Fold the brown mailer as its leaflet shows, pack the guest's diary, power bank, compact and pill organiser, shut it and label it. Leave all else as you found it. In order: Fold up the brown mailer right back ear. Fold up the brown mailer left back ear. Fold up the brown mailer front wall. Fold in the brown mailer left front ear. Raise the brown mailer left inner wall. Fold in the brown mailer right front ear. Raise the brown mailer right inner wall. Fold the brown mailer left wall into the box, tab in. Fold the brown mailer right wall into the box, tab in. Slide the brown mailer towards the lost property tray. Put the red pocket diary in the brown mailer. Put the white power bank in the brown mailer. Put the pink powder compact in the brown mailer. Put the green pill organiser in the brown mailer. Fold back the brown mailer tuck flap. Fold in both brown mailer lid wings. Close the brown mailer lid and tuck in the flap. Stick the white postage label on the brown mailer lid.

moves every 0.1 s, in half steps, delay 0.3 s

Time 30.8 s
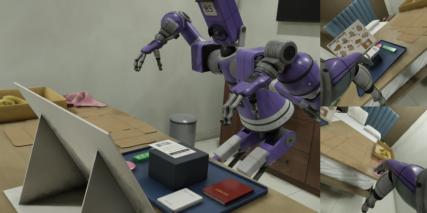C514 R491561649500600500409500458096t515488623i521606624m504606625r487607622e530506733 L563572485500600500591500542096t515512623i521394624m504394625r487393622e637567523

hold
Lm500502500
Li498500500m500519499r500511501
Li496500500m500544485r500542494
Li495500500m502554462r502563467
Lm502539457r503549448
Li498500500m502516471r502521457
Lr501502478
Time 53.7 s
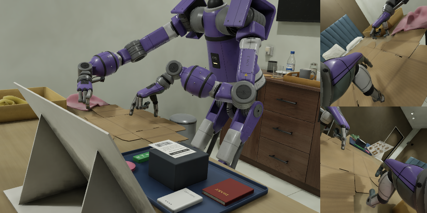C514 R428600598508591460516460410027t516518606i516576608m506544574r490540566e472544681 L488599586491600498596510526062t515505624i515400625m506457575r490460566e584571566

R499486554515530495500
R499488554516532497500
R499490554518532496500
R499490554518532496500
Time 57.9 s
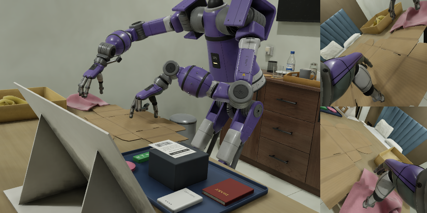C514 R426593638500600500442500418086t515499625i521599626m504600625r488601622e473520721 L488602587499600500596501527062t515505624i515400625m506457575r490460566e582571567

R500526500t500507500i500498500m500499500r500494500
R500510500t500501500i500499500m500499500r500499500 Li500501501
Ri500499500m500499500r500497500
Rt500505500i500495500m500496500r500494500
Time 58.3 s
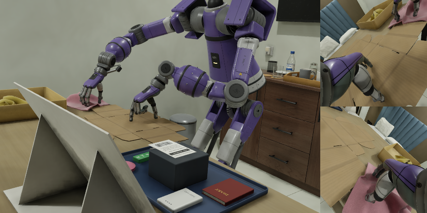C514 R426604639500600500441500419059t515511625i521585626m504585625r488585622e473525718 L488604588506600502596494528062t515505624i515400625m506457575r490460566e578571567

Rt500511499i500493500m500495500
Rt501514498i500492499m500495499r500496500
Rt501513498i500491499m500494499r500496500
Rt500510498i500492499m500493499r500494500
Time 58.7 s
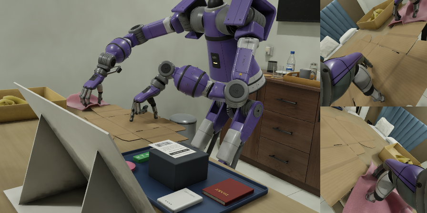C514 R426604639500600500441500419054t515514625i521582626m504584625r488581622e473525718 L488604588506600502596494528062t515505624i515401626m506457575r490460566e578571567

Rt500508499i500493500m500493500r500494500 Li500500499
Rt500506499i500494500m500494500r500494500
Rt500505500i500495500m500495500r500495500
Rt500505499i500495499m500495499r500495500
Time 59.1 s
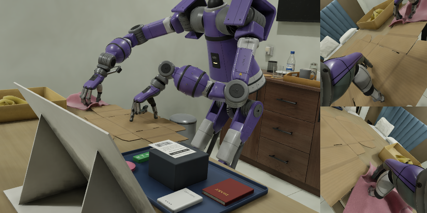C514 R426604639500600500441500419030t516529622i521572624m504576624r488575622e473525718 L488604588506600502596494528062t515505624i515401626m506457575r490460566e578571567

Rt500505499i500495499m500495500r500495500
Rt500505499i500495499m500496500r500496500
Rm500497500r500497500
Rt500504500i500496500m500497500r500497500 Li499502501
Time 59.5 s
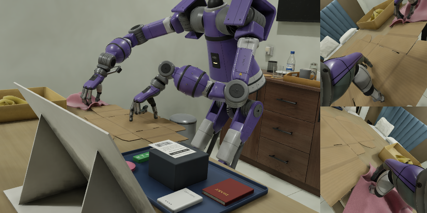C514 R426604639500600500441500419017t516535622i521566624m504569624r488568622e473525718 L488604588506600502596494528062t515505624i515400625m506457575r490460566e578571567

Rm500497500r500497500
Rt500505499i500496500m500497500r500497500
Rt500506498i500495499m500497499r500497500
Rm500497499r500497500
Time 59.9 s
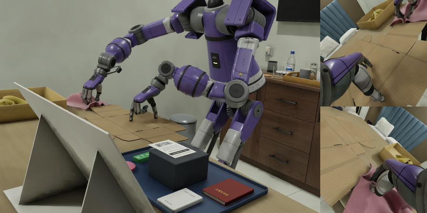C514 R426604639500600500441500419010t516538622i521562624m504564624r488564622e473525718 L488604588506600502596494528062t515505624i515400625m506457575r490460566e578571567

Ri500495499m500497500r500497500
Rt501506498
Li500502501
R498500501t501507498i500495498m500498499r500499500
R492492502
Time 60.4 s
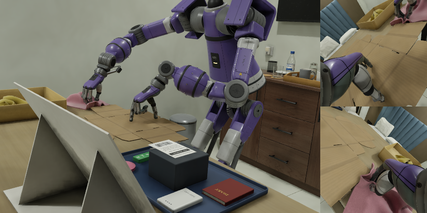C514 R426604639500600500441500419007t516539622i521560624m504561624r488559622e473525718 L488604588506600502596494528062t515505624i515400625m506457575r490460566e578571567

R480482505
R467480500m500498500
R456486496 Li500501500
R450492488t500507498r500499500
